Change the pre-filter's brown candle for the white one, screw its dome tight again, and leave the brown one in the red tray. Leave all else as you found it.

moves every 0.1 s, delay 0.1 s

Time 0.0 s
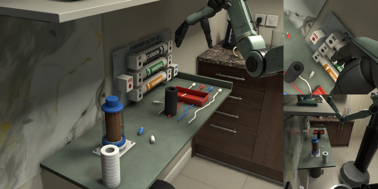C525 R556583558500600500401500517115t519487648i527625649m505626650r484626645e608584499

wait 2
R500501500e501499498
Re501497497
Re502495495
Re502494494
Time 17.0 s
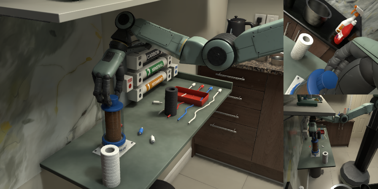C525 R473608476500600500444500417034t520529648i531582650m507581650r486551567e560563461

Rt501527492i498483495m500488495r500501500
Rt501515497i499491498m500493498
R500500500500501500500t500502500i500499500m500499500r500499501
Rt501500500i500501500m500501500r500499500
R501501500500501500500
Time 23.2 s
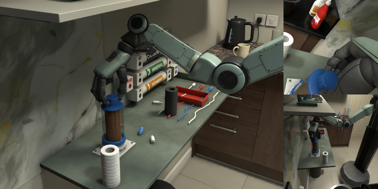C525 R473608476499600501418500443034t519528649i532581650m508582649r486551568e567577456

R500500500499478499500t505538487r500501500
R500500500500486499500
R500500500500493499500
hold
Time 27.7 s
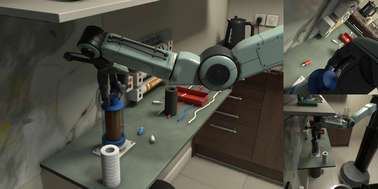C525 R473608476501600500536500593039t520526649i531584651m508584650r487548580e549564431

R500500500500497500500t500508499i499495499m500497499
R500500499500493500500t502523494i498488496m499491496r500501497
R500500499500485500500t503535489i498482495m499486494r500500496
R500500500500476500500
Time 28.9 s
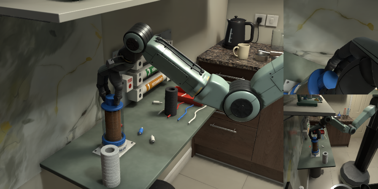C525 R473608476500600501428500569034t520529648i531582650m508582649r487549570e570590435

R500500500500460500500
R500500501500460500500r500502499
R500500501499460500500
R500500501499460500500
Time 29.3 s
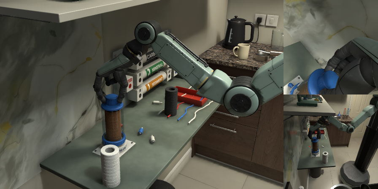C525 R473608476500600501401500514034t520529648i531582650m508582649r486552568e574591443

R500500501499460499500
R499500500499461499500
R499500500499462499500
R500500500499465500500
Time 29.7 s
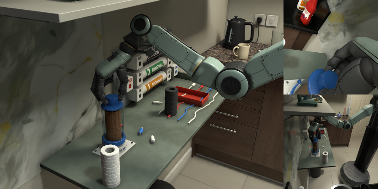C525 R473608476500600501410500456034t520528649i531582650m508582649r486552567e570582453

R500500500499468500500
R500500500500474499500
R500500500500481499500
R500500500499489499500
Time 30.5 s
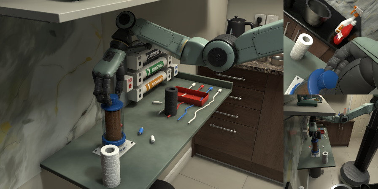C525 R473608476499600500444500417034t521529648i531582650m508582649r486552567e560563461

Rt500520495i499489498m500491497
R500500500500501499500t500501500i500499500m500499500
R500500500500502499500t500499500i500501500m500501500
R500501500500504499500
R500500500500512500500t500500499i499501500m500501500
R500499500500521500500
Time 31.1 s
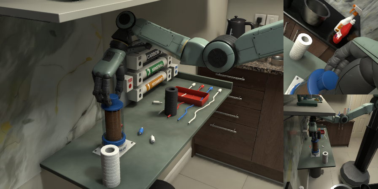C525 R473608476500600500441500419038t521526649i531584650m508584650r486552567e560564461

R501499500500528500500t500496500i500505500m500504500r500500501
R501498499500533500500t500493500i500509499m500508500r500498505
R501499499499535500500t499491500i500511499m500511500r500499506
R500499499498536501500t499491500i500510500m500511500r500499506
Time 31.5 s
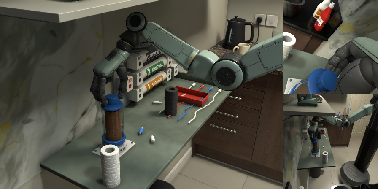C525 R473607476500600500414500449047t520522648i531589650m508588650r487551569e567578456

R500499500497537502500t500491500i500509500m500511500r500499506
R501499501496537504500t500491500i500509500m500511500r500498505
R501499500495537505500t500490500i500510500m500511500r500498504
R502499500494537506500t500489500i500511500m500510500r500499502
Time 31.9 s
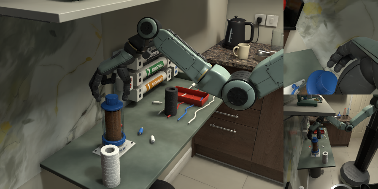C525 R473606476495600496400496503073t520511648i531602650m508603650r487549578e575590448

R502499500493536507500t500490500i500509500m500509500
R503500500492534509500m500505500
R503500499492532510500
R503501500491532511500
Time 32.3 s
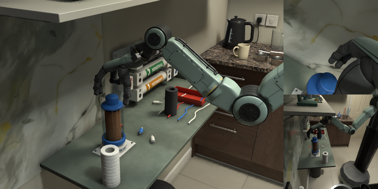C525 R474606476480598491418489556097t519498648i531614650m508615650r487548580e581598440

R502501499491531512500
R502501499491530513500
R503501499491530513500
R503501498491529513500
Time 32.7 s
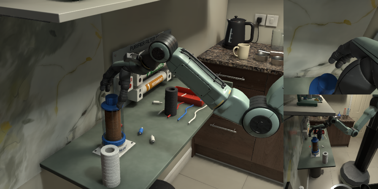C525 R474605476458591492456487589098t519497648i531614650m508615650r487548580e585603433

R502502498492529513500
R501507498493527512500
R501514498494524510500
R500527498496518506500
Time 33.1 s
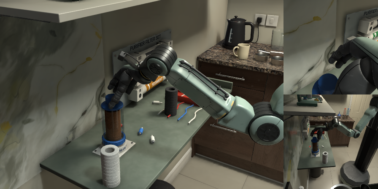C525 R475606476440580504500495600098t519497648i531614650m508615650r487548580e587604427

R499541498498513502500
R500542499499510500500
R500534499500507500500
R500520499
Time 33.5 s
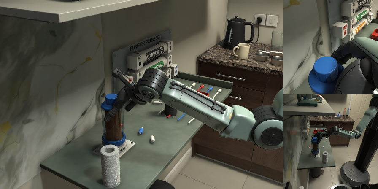C525 R474621476438577515523500597098t519497648i531614650m508615650r487548580e588605424

R501508500500501500500
hold
hold
Rt500502500i500499500m500499500
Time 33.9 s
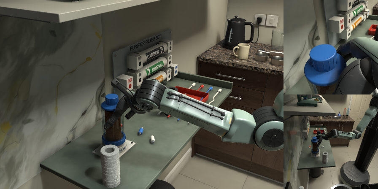C525 R475626476438576517526500597098t519497648i531614650m508615650r487548580e588606423

Rt500506500i500495500m500496500
R500499500500499500500t500506500i500494500m500495500
Rt500506500i500494500m500495500
R500500500500499500500t500506500i500494500m500495500
Rt500506500i500494500m500495500
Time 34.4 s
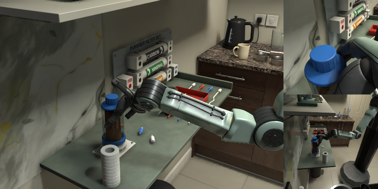C525 R475626476438577516525500597086t520504648i531608650m508610650r487548580e588606423

R500500500500499500500t500505500i500494500m500495500
Rt500505500i500494500m500495500
R500500500500499500500t500500501i500499500m500495500
R500500500500498500500m500495500
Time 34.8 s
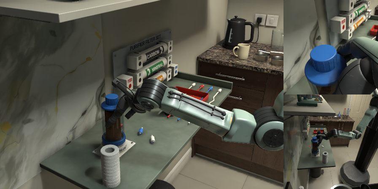C525 R474626476438577516524500597074t520509648i531602650m508603650r487548580e589606423

R500500500500497500500t500505500i500497500m500499500
R500500500500495500500t500516499i499492500m500495499r500500497
R500500501500489500500t501525497i499488499m500490498r500500496
R500499503500483500500t501527497i499486499m500488498
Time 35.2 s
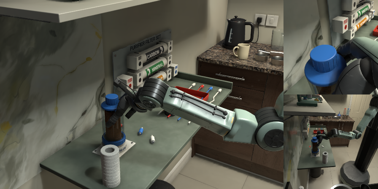C525 R474626476437577513519500598072t520510649i531601650m508602650r487548579e590607424

R501499504499477500500t502527497i499485499m500487498r500500497
R500499504500473500500m500487498r500500497
R500499504500472500500r500500497
R499499504500473500500r500501497
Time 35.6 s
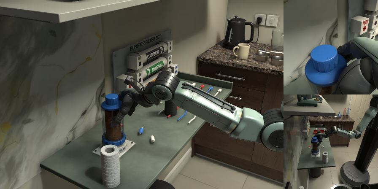C525 R474626476437577491486500599070t519511649i531601650m508601650r487548574e597610428

R499499504500473500500
R498499504500473501500r500501497
R498498504499473501500
R497498503499473500500r500501497
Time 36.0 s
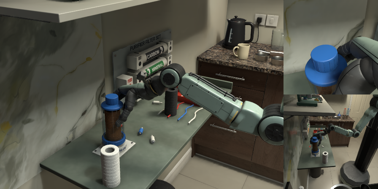C525 R474626477446577466447500585070t519511649i531600650m508601650r487550571e598609435

R497498503500472500500
R497498503500470500500
R497498503500471500500r500501499
R497498502500473500500
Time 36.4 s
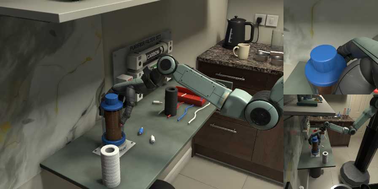C525 R474626477465577447416500554070t519511649i531600650m508601650r487550568e591602447

R497497501499478500500
R498497501499485500500
R499498500500491500500
hold
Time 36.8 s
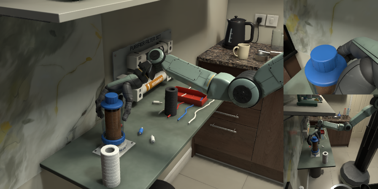C525 R473625477484576437403500524070t519511649i531600650m508601650r486551567e581590458

hold
hold
R500498500
R500492500500502500500
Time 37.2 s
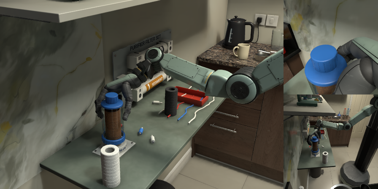C525 R473625477486577437402499521070t519511649i531600650m508601650r486551567e580589459

R501482500500504500500
R502468499500506499500
R502456499500508499500
R501449499500509500500
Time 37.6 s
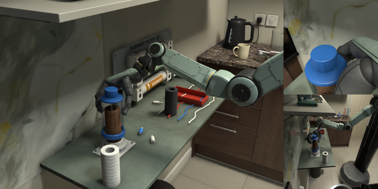C525 R474617477483577438404500526070t519511649i531600650m508601650r486551567e582590458

R501449499500510500500
R502455500500509500500
R504464499500509500500
R511477495500511500500
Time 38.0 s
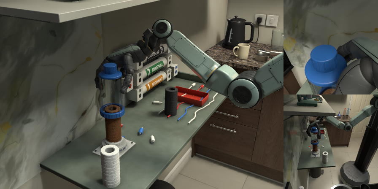C525 R474596477474577442409500540070t519511649i531600650m508601650r486551567e581591456

R520489491500514500500
R527496488500516500500
R530498485500518500500
R533500484500521499500
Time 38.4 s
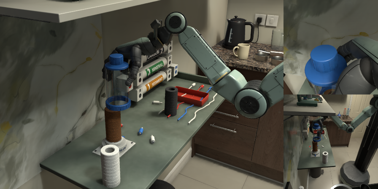C525 R481589474462577449419500559070t519511649i531600650m508601650r486551567e587598450

R536501483500523499500
R537503483500523499500
R536507482500523499500
R532514484500522499500
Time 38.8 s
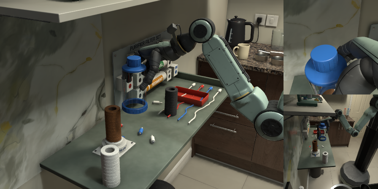C525 R496589468447577465445500583070t519511649i531600650m508601650r486551567e599609436

R527524487500521499500
R519535490500518499500
R510546494500514499500
R504553497500511499500
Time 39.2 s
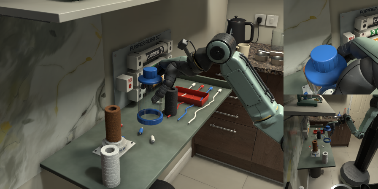C525 R508599463439577484474500597070t519511649i531600650m508601650r486551567e614616424

R501554498500509500500
R500551498500508500500
R501547498500508499500
R501537499500506499500
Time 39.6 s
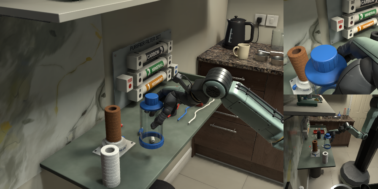C525 R509622463437578493489500599070t519511649i531600650m508601650r486551567e626618418

R500525500500504500500
R500516500
R501512499
R501507500
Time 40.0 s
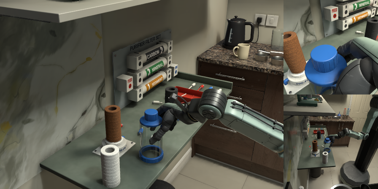C525 R508635463437578497496500600070t519511649i531600650m508601650r486551567e630619417

hold
R499503500
hold
R500503500t502526496i499486499m500489498
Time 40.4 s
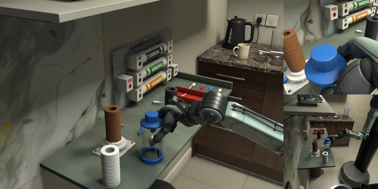C525 R509636462437578497496500600070t520511649i531600650m508601650r486551567e630619417

Rt501513499i499494500m500495499
R500501500500499499500t499500500i499500500m499500500
R500500501i500501500m500501500
Rt499500500i500501500
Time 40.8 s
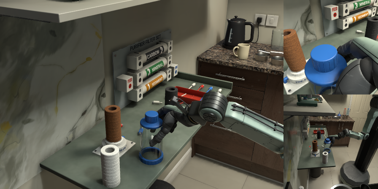C525 R509636462437578497495499600073t520509649i531601650m508601650r486551567e630619417

Rt500501500i500501500m500501500
Rt500499500i500502500m500502500
R501496499t500495500i500506500m500506500r500499501
R503490500500501500500t499491500i500508500m500508500r500498506
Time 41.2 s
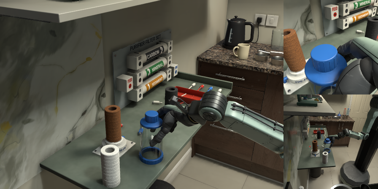C525 R509636463438578497495500600076t520508649i531604650m508604650r486551567e630619417

R507479500t499491500i500509500m500509500
R511467501r500499507
R507462503500498500500t500498500r500499507
R498462507500496501500
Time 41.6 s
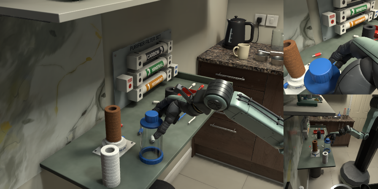C525 R512625463437578497495500600096t519498649i531613650m508613650r487549575e630619417

R485463512500494501500r500500503
R473465516499492501500
R465471520499490501500r500500501
R461479522500489502500
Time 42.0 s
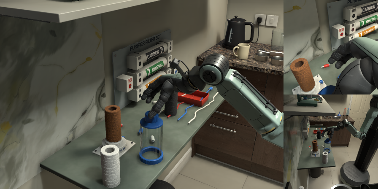C525 R504609468437577490485500599096t519498649i531614650m508614650r487549579e618617422

R460491523500488503500
R460504523500488503500
R466510520500490502500
R476510514500494502500
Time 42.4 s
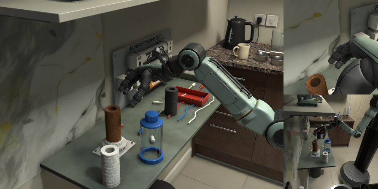C525 R486606477438575478467500594096t519498649i531614650m508614650r487548580e603612431

R487506507500497502500
R496503502500499501500
hold
R501501499
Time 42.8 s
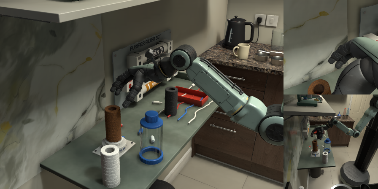C525 R481608480438574475462500593096t519498649i531614650m508614650r487548580e599609435

hold
hold
R496509498t500501500i499497500m500498500
R492519496t500504500i499494500m500495500
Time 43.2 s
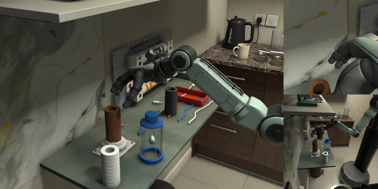C525 R481609480438574475463500593096t519498649i531614650m508614650r487548580e600610434

R489528495t500504500i500494500m500495500
R487532495t500504500i500494500m500495500
R489529496t500504500i500494500m500495500
R492521496t500504500i500494500m500495500
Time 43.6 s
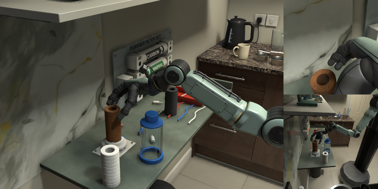C525 R476621478438574475462500593084t520503649i531606650m508607650r487548580e600610433

R496511498t500504500i500494500m500495500
Rt500504500i500495500m500495500
Rt500504500i500495500m500495500
Rt500504500i500495500m500495500
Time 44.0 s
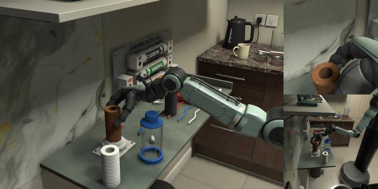C525 R474626477438574475463500593072t520508649i530598650m508601650r487548580e600610432

Rt500504500i500495500m500495500
Rt500504500i500495500m500495500
Rt500504500i500495500m500495500
Rt500504500i500495500m500495500
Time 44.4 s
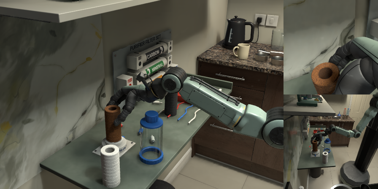C525 R474626477438574475463500593061t520513649i530592650m508594650r487548580e600610432

Rt500505500i500495500m500495500
Rt500505500i500495500m500495500
Rt500501500i501500500m500495500
Ri500501500m500495500
